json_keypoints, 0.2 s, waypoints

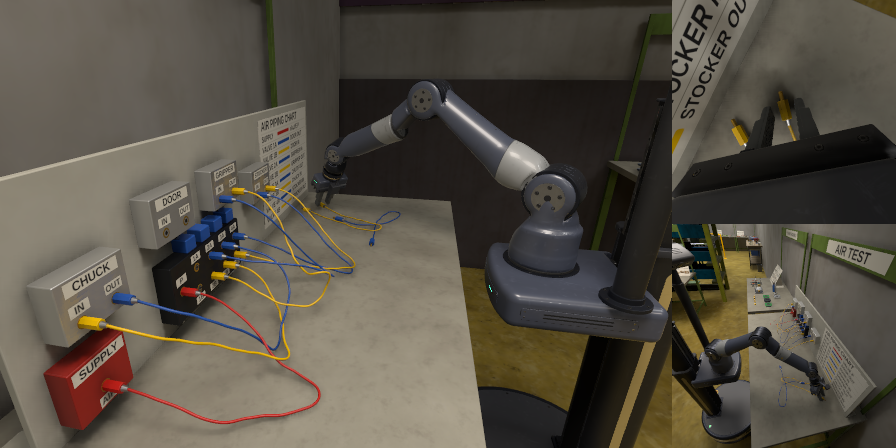R 684 -350 22, 34 -36 -87, -71 -70 0, 30. Base. Camera 347 935 458, 20 -91 -37, -98 -22 0
{"arm": {"points": [642.8, -307.6, 126.7, 701.9, -332.9, 22.4, 666.5, -367.7, 22.6]}, "base": [0.0, 0.0, 0.000]}

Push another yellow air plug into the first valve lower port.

{"arm": {"points": [642.1, -307.4, 119.6, 701.2, -332.6, 15.3, 665.9, -367.4, 15.5]}}
